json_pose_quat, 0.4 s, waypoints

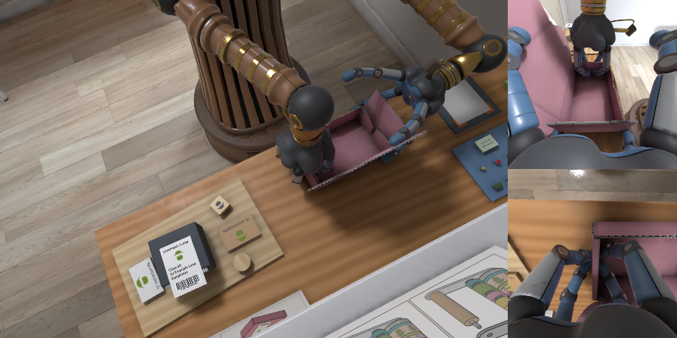R 613 -89 827, 3 0 -100, 69 73 3, 15, tips 0 -13 175, 23 0 174, 2 22 174, -10 -1 173. L 608 83 916, 1 -95 -31, -71 -22 67, 195, tips 0 125 170, 129 1 166, -12 -122 169, -122 -14 169. Base. Camera 837 -270 1601, -33 8 -94, 42 91 -7
{"right": {"position": [0.613, -0.089, 0.827], "rotation": [0.016, 0.369, 0.929, 0.008], "gripper": 0.015, "thumb": [0.000, -0.013, 0.175], "index": [0.023, 0.000, 0.174], "middle": [0.002, 0.022, 0.174], "ring": [-0.010, -0.001, 0.173]}, "left": {"position": [0.608, 0.083, 0.916], "rotation": [0.541, 0.748, -0.308, 0.227], "gripper": 0.195, "thumb": [0.000, 0.125, 0.170], "index": [0.129, 0.001, 0.166], "middle": [-0.012, -0.122, 0.169], "ring": [-0.122, -0.014, 0.169]}, "base": [0.000, 0.000, 0.000]}

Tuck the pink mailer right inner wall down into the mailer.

{"right": {"position": [0.613, -0.088, 0.824], "rotation": [0.015, 0.368, 0.930, 0.008], "gripper": 0.000, "thumb": [0.000, -0.007, 0.172], "index": [0.022, -0.003, 0.174], "middle": [-0.002, 0.020, 0.173], "ring": [0.001, 0.002, 0.167]}, "left": {"position": [0.607, 0.107, 0.916], "rotation": [0.543, 0.748, -0.308, 0.227], "index": [0.125, -0.001, 0.170], "middle": [-0.008, -0.123, 0.170], "ring": [-0.123, -0.010, 0.170]}}
